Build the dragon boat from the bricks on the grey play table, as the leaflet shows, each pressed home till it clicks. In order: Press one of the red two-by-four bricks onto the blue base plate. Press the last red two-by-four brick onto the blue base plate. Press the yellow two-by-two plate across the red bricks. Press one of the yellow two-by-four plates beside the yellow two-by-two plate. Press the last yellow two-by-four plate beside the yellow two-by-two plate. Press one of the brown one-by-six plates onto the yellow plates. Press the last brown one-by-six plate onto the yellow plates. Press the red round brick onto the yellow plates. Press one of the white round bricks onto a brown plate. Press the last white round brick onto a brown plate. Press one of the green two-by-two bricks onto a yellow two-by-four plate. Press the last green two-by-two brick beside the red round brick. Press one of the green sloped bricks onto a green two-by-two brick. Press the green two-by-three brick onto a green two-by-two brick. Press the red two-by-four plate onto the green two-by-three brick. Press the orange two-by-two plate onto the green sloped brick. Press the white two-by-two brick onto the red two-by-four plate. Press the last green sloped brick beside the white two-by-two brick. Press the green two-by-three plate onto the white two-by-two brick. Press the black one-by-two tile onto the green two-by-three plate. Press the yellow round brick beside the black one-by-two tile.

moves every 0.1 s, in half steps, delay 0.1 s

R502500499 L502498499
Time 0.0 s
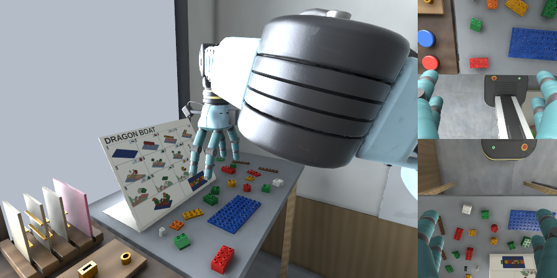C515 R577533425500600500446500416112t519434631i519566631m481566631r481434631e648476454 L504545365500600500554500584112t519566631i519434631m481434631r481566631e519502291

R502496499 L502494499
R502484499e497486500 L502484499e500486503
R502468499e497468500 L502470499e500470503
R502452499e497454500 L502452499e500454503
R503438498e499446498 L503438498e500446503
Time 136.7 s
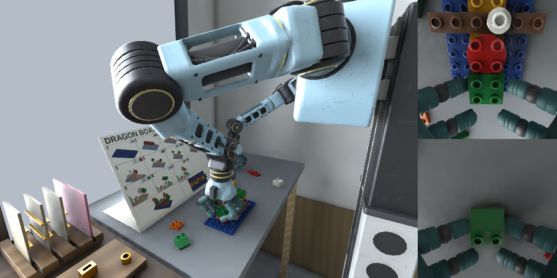C515 R529606499500600500596500473026t519479608i519521608m481515605r481485605e595512505 L507598386500600500585500447039t519527612i519472613m481479607r481521607e477501330

Ri500481488m500494498r500506498
Rt500512494i500482489m500498500r500502500 Lm500497501
R502496499t500510495i500484490m500501502r500499502 L502498499i500501499
R502494499t500509496i500485491m500502502r500498502 L502494499
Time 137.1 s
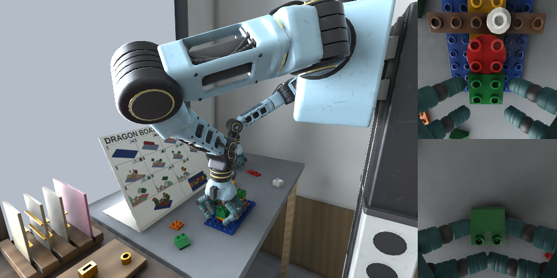C515 R529606499500600500596500473025t519480607i519521609m481506601r481494601e595512505 L507598386500600500585500447041t519529613i519471613m481473612r481527612e477501330

R502482496500498500500t500508497i500486493m500503503r500497503 L502488499
R500466490500492500500t500507497i500488494m500503502r500497502 L502480499
R501456470500470500500t500507497m500503502r500497502 L496474498500494500500
R500460441502440499500i500489494m500503501r500497501 L489466498500484500500
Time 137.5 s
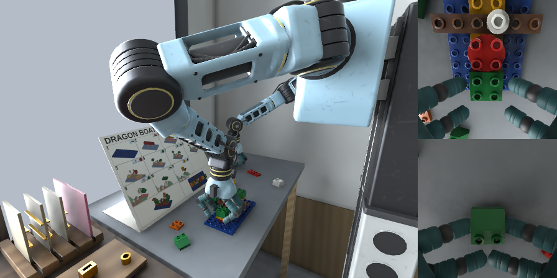C515 R529604499500600500597500475026t519480609i519521609m481509604r481491604e596511506 L507597386500600500585500447041t519529613i519471613m481472612r481527612e477500329

R501466416502412499500t500506497 L473466497500462500500
R500474397500394500500 L452470495500434500500
R501478391499386498500t500507497 L435476492500410500500
R501480388499384498500i500488493m500499499r500501499 L427482491500398500500
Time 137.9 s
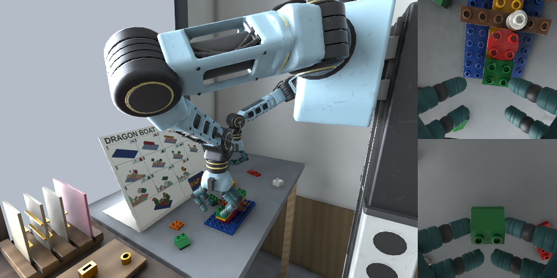C515 R529597487500600501598500518026t519479609i519521609m481511605r481489605e595509507 L503591386500600500593500464041t519529613i519471613m481472612r481527612e478497325

R501482386499384498500e454496491 L435496492500408500500
R503482387499384498500t500508496 L454516494500432500500
R501480388500382500500 L473524497500460500500
R501480388500382500500 L487518499
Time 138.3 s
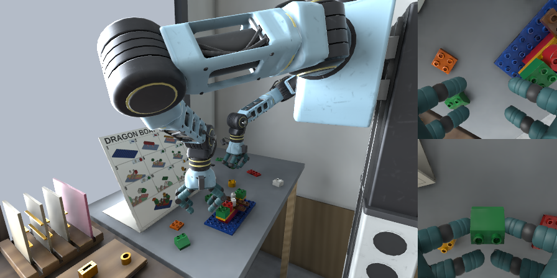C515 R529594468500600501565500576026t519479609i519521609m481511604r481489604e588509505 L492590385500600500599500517041t519529613i519471613m481472612r481527612e479497320

R503480387499384498500 L497508500
R501480388499384498500
R502480390499384498500
R502480390497384500500
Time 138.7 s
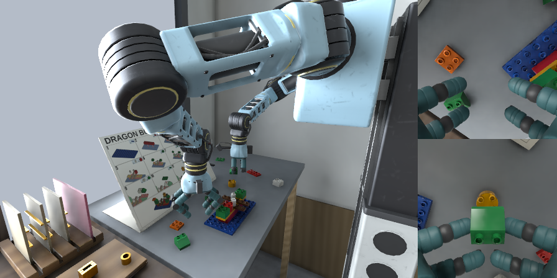C515 R529591449500600501502499600026t519480609i519521609m481511604r481489604e577509501 L491593385500600500597500524041t519529613i519471613m481472612r481527612e480498320

R502482390497386500500t500507497i500488494m500501501r500499501
R502482393500388500500
R502488407500404500500
R503498432500426500500
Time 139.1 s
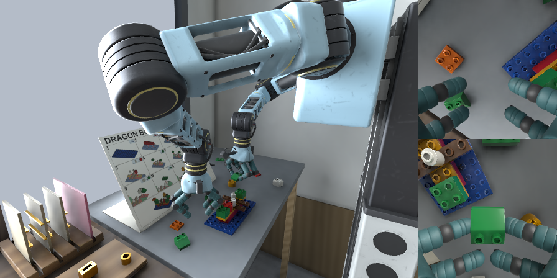C515 R529588430500600501439500579026t519479609i519521609m481511604r481489604e564508493 L491593384500600500597500524041t519529613i519471613m481472612r481527612e480498320

R501506457497454500500
R502506479497476500500
Ri500489494
hold
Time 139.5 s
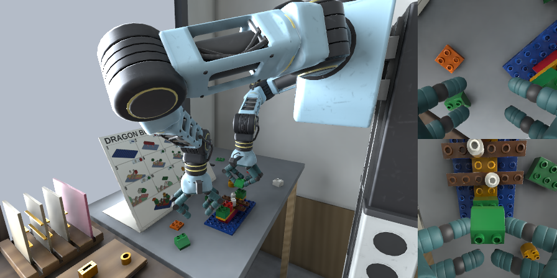C515 R529588421500600500415500553026t519479609i519521609m481511605r481489605e558508487 L490593384500600500597500524041t519529613i519471613m481472612r481527612e480498320

hold
Rt500506497
hold
R504500502
R505500504 L504498502e497498510
Le497498507
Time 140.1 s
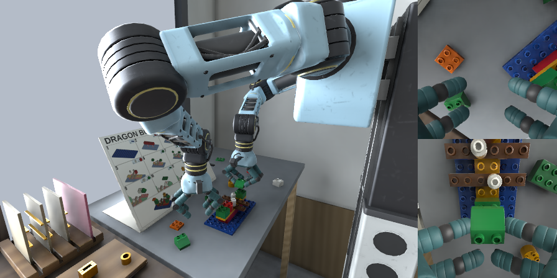C515 R529589421500600500415500553026t519479609i519521609m481511605r481489605e558508487 L491593384500600500597500524041t519529613i519471613m481472612r481527612e480498320

hold
hold
hold
R500508500
R501514502
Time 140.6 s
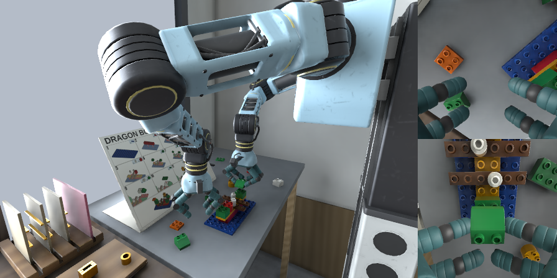C515 R529589421500600500415500553026t519479609i519521609m481511605r481489605e558508487 L491593385500600500597500524041t519529613i519471613m481472612r481527612e479498320

R503518500
R503518500
R502516499
R502514499
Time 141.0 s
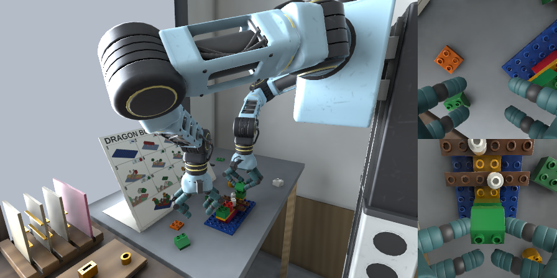C515 R529592421500600500415500553026t519479609i519521609m481511605r481489605e558509486 L491593385500600500597500524041t519529613i519471613m481472612r481527612e479498320

R503514500
R503514500
R503516500
R503518500
